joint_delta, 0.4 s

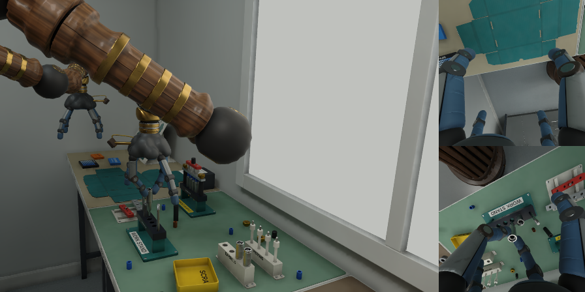R joints 54 58 -98 119 58 -99 78, 550 -168 167, 0 0 -100, 97 -24 0, 13, tips 0 -15 179, 115 0 177, 0 17 179, -119 0 176. L joints -12 65 63 63 -55 -100 47, 823 447 240, 0 0 -100, 0 -100 0, 195, tips 0 110 179, 110 0 179, 0 -110 179, -110 0 179. Torso joints 536. Camera -233 -817 520, 87 46 -20, 47 -88 4

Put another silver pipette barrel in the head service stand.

R502496493495493506496487t500512494i500500500m501482489r503500502
